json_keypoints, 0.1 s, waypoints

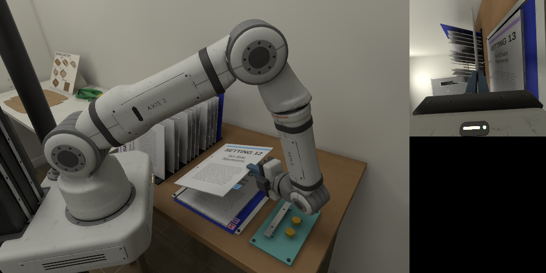R 476 126 110, -37 90 -23, 16 -18 -97, 3. Base. Camera 280 -510 609, 8 87 -49, 99 -14 -8
{"arm": {"points": [519.5, 17.9, 137.6, 473.7, 128.3, 121.7, 477.5, 124.1, 99.0]}, "base": [0.0, 0.0, 0.000]}

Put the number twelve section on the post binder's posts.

{"arm": {"points": [520.1, 18.6, 122.2, 474.3, 128.3, 102.8, 477.6, 124.4, 83.5]}, "base": [-0.2, 0.0, 0.000]}
